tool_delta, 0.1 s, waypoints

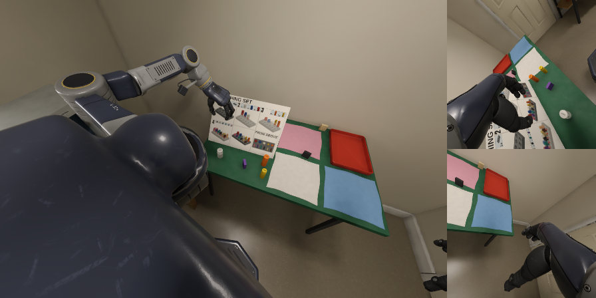R 486 426 2, 0 100 0, 79 0 62, 96, tips 15 -12 123, 21 106 124, 4 106 125, -13 107 122, -28 104 102. L -13 420 519, 5 99 13, -92 0 38, 48, tips 15 -16 125, 24 -78 126, 6 -78 125, -10 -40 66, -21 -39 59. Base. Head 52 52. Camera 737, 0 79 62, 100 0 0

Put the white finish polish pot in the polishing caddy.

R503502500500500500500 L497502503500501500499t500499500i500500500m500501500r500500500l500500498 B501501500 E498499
